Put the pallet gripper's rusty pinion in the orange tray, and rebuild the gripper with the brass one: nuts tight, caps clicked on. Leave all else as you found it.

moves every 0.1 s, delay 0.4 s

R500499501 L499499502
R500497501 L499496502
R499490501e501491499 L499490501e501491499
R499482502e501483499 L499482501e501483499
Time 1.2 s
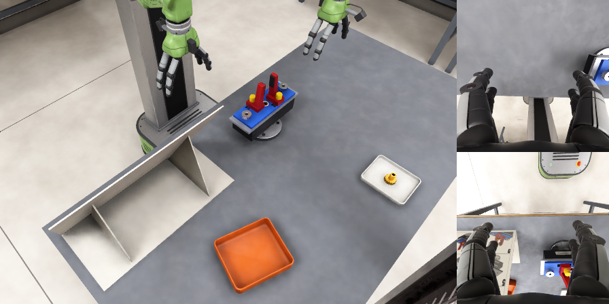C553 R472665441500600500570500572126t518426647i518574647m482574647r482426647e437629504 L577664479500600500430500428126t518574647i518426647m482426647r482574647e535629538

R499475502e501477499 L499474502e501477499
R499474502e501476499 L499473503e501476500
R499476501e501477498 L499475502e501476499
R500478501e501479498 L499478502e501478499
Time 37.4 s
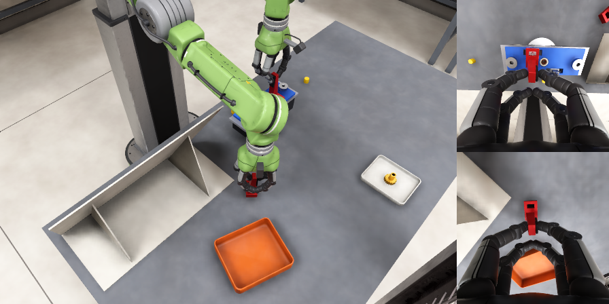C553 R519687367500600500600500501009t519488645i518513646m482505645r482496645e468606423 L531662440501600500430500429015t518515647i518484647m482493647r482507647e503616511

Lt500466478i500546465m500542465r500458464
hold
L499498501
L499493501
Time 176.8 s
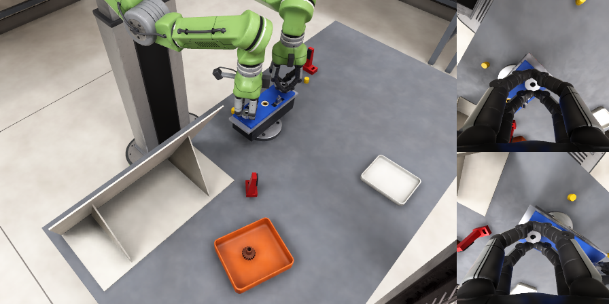C553 R515677418500600500529500596000t519497645i518503646m482505646r482496645e450632456 L543677446500600500599500486000t519502646i518494646m482498646r482505647e506621514

R499499500500554500500 L500499502500554500500
R499499500500555500500 L500500501500554499500
R499499500500555500500 L500499501500554499500
R499499500500555500500 L500499501500555500500e501490498
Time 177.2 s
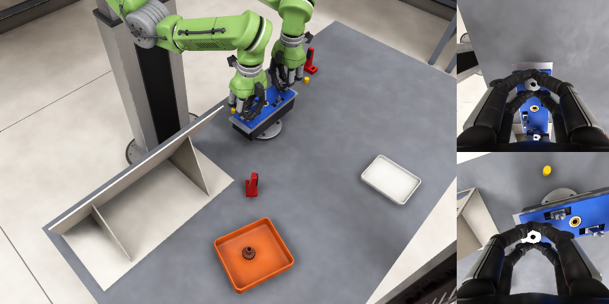C553 R515677418500600500589500546000t519497645i518503646m482505646r482496645e450634456 L543677446500600500558500419000t519502646i518495646m482499646r482505647e506619514

R499499500500554500500 L500499501500555500500
R499499500500554500500 L500499501500554499500
R498499500500554500500 L499499501500554499500
R498499501500551500500 L499499501500551500500
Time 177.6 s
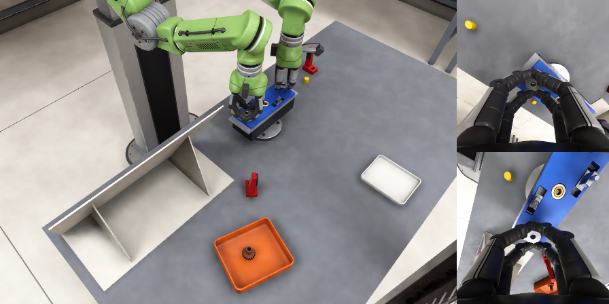C553 R515677418500600500595500467000t519496646i518503646m482505646r482496645e451635456 L543677446500600500482500402000t519502646i518495646m482499646r482506648e506616514

R498499501500532501500 L499499501500532500500
R498499501500512500500
hold
L499499501500500500500
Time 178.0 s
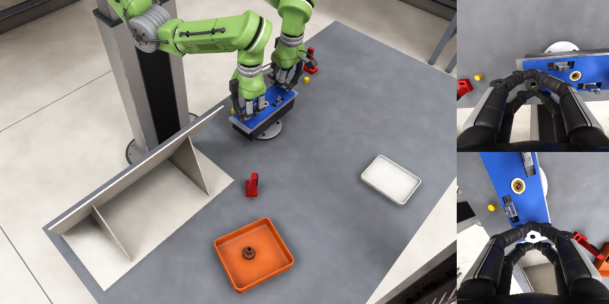C553 R515678418501600500543500410000t519496646i518502646m482505646r482496645e451637455 L543677446500600500417500444000t519502646i518495646m482499646r482506648e506612514

hold
hold
R499499501500499501500t499507497r500509496 L499499501500499500500i500513495r500485493
R499499501500497501500t499502498i500495497m500494497r500504497 L499499501500498500500t499498498i500507497m500505497r500491495
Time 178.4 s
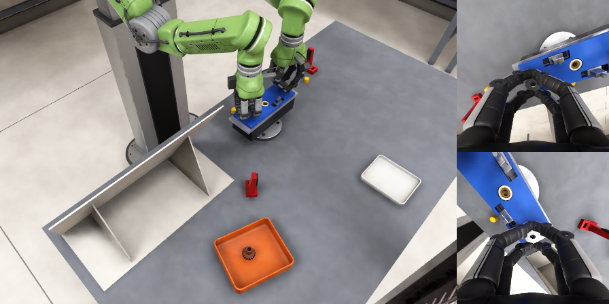C553 R515677418501600500524500403000t519496646i518502646m482505646r482496645e451637456 L543677446500600500408500460000t519502646i518495646m482499646r482506648e506611514

R498499501500497500500t499495500i500505500m500503500r500495500 L499499501500497500500t499507500i500498499m500494500r500501498
R498499501500494499500t499489501i500512501m500510501r500490501 L499499501499493500500t499512500i500491500m500487500r500509499
R498499501500476500500t499489501i500513501m500510500r500490501 L499499501499476499500t499512501i500490500m500485501r500511500
R498499500500457500500t500492501i500513501m500510501r500490501 L499499501500458499500t499510500i500490500m500487501r500510500
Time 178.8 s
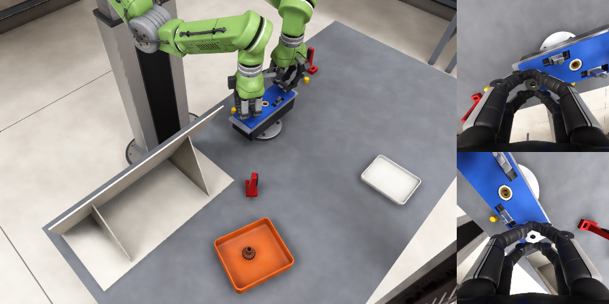C553 R515678418500600500525500403000t519496646i518502646m482505646r482496646e451637455 L543677446500600501408500460000t519502646i518495647m482499646r482506648e506611514

R499500500500448500500t500497500i500507500m500504500r500496500 L499500501500449500500t500504500i500496500m500494500r500505500e501504498
R500500500500446500500t501500500i500501500m500501500r500499500 L499499500500446500500t501500500m500499500r500501500
R500499501500446500500t500501500m500499500r500501500 L499500500500446500500t500498500m500501500
R500499501500446500500 L499500500500446500500r500499500
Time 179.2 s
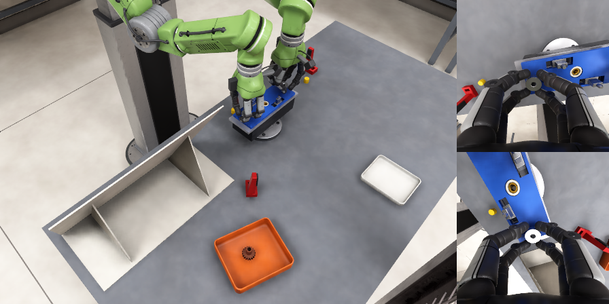C553 R515677418500600500549500413012t518485646i518513646m482513646r482487646e451637456 L543677447500600500421500438012t518514647i518487646m482487646r482514646e506612514

R499499501500446500500 L500499501500446500500
R499499501500446500500i500499500 L499499501500446500500
R499499501500446500500 L499499501500446500500
R499500501500446500500 L499499501500446500500
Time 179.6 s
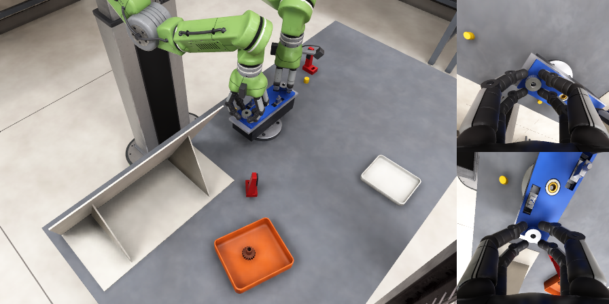C553 R515677418500600500596500473016t518484646i518516646m482516646r482484646e451636456 L543678446500600500489500401015t518516646i518484646m482484646r482516646e506614514

R499499501500446500500 L499499501500446500500
R499499501500446500500 L499500501500447500500
R500499500500446500500 L499500501500447500500
R499500501500447500500 L500499501500446500500
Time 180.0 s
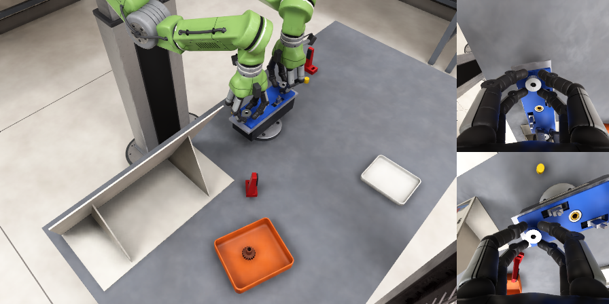C553 R515677418500600500586500551015t518485646i518515646m482515646r482485646e450634456 L543677446500600500563500423015t518515646i518484646m482484646r482516646e506618514

R499499501500447499500 L500499500500446500500e501503498
R499499501500446500500 L499499500500446500500
R499499500500446500500 L498500501500446500500
R499499501500446500500 L499499501500446500500
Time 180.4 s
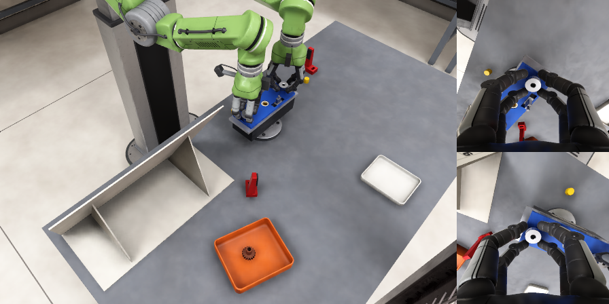C553 R515678418499600500524500597015t518485646i518515646m482515646r482485646e450632456 L543677446500600500600500491015t518515646i518484646m482484646r482516646e506622514

R499499501500446500500 L500499501500447500500
R500499501500446500500 L500499501500446500500
R499500501500446500500 L499500501500446500500
R499500501500447499500 L499499500500446500500
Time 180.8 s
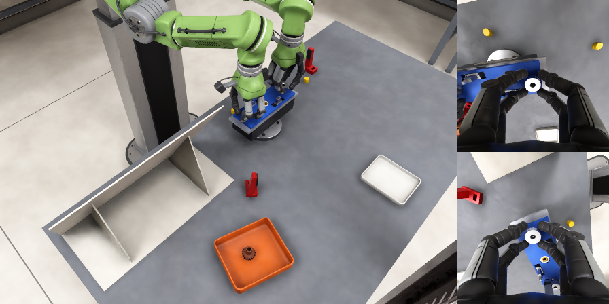C553 R515677418500600500448500585015t518485646i518515646m482515646r482485646e450630456 L543678446500600500576500565015t518515646i518484646m482484646r482516646e506624514

R499499500500447499500 L499499501500447500500
R499499500500446500500 L499499501500447500500
R499499501500446500500 L499500501500446500500
R499500501500446500500 L500500501500446500500
